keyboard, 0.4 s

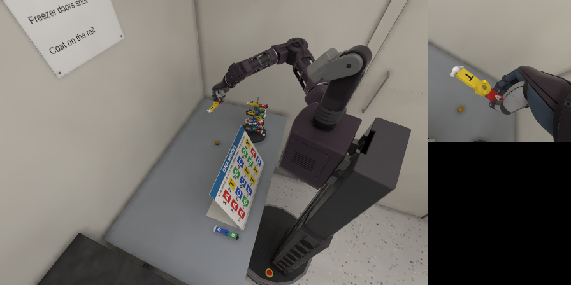R -4 628 825, 0 100 -1, -80 1 60, 14, tips 13 24 105, 20 50 106, 5 51 105, -8 36 47, -18 35 43. Base. Camera 1752, -3 76 65, 100 5 0

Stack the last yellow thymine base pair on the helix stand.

> x14 B 0 1 -13.1
